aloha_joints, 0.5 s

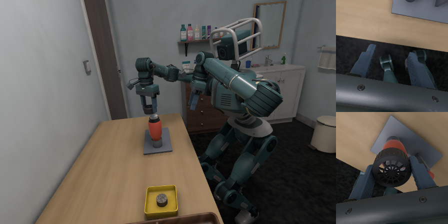R joints 109 -5 -83 40 -81 108 -162, 546 13 234, 0 0 -100, 50 -87 1, 57. L joints 110 40 -70 119 -74 102 63, 367 111 246, 27 -11 -96, -35 -94 1, 54. Torso joints 247. Base. Camera 733 777 530, -32 -87 -38, -92 38 -9
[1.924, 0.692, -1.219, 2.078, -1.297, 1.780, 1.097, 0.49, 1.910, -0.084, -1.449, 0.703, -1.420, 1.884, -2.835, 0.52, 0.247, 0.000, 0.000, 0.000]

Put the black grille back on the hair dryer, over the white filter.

[1.923, 0.691, -1.220, 2.076, -1.297, 1.780, 1.095, 0.49, 1.877, 0.017, -1.442, 0.912, -1.410, 1.860, -2.737, 0.43, 0.247, 0.000, 0.000, 0.000]
